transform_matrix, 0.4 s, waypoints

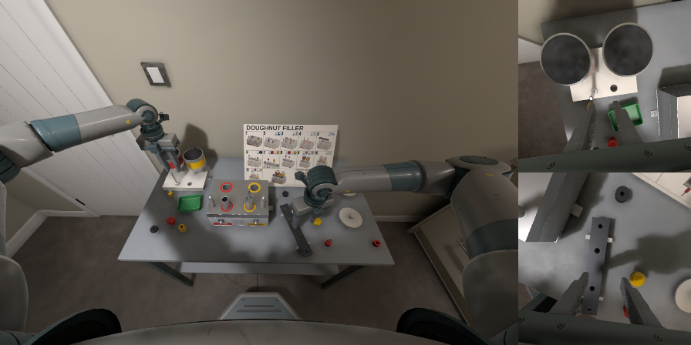R 430 -172 70, 0 0 -100, 32 -95 0, 62. L 639 370 156, -1 -1 -100, -2 -100 1, 34. Base. Head 0 49. Camera 134 1 704, 66 0 -75, 0 -100 0
right matrix: 0.948 0.318 0.004 0.430 0.318 -0.948 0.000 -0.172 0.004 0.001 -1.000 0.070; gripper: 0.062
left matrix: 1.000 -0.017 -0.005 0.639 -0.017 -1.000 -0.006 0.370 -0.005 0.006 -1.000 0.156; gripper: 0.034
base: 0.000 0.000 0.000
head: -0.001 0.850

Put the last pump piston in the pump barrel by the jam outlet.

right matrix: 0.948 0.318 0.004 0.430 0.318 -0.948 0.001 -0.172 0.004 0.000 -1.000 0.070
left matrix: 1.000 -0.017 0.001 0.652 -0.017 -1.000 0.000 0.399 0.001 0.000 -1.000 0.153
head: -0.003 0.849
